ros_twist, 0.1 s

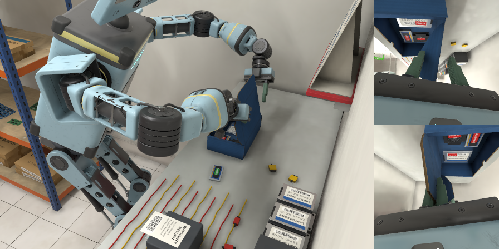R 536 -46 155, 40 61 -68, -91 32 -25, 2. L 592 123 147, -5 -70 -71, 91 -33 25, 48. Base. Camera 477 -1034 806, -11 82 -57, 99 14 -1

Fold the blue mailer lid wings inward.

right_twist: {linear: {x: 0.000, y: 0.000, z: 0.000}, angular: {x: 0.00, y: 0.00, z: 0.00}}
right_gripper: {position: 0.000}
left_twist: {linear: {x: 0.018, y: -0.009, z: -0.001}, angular: {x: 0.00, y: 0.00, z: 0.00}}
left_gripper: {position: 0.030}
cmd_vel: {linear: {x: 0.000, y: 0.000}, angular: {z: 0.00}}
